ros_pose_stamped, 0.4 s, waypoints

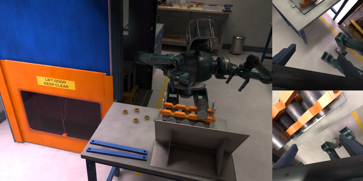R 448 -153 906, 10 21 -97, -56 -80 -22, 110. L 331 218 905, 23 -47 -85, -90 -44 0, 110. Base. Camera 1736 -379 1621, -87 -5 -49, -7 100 3
right_pose: {position: {x: 0.4480, y: -0.1530, z: 0.9061}, orientation: {x: -0.947, y: 0.299, z: -0.015, w: 0.114}}
right_gripper: {position: 0.1099}
left_pose: {position: {x: 0.3313, y: 0.2184, z: 0.9052}, orientation: {x: 0.816, y: -0.510, z: 0.232, w: 0.143}}
left_gripper: {position: 0.1100}
base: {forward: 0.0000, left: 0.0000, turn_left: 0.000}

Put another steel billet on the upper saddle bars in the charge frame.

right_pose: {position: {x: 0.3397, y: -0.2226, z: 0.9095}, orientation: {x: -0.886, y: 0.458, z: -0.061, w: -0.028}}
left_pose: {position: {x: 0.3312, y: 0.2184, z: 0.9053}, orientation: {x: 0.816, y: -0.510, z: 0.232, w: 0.143}}
base: {forward: -0.0005, left: -0.0005, turn_left: -0.001}
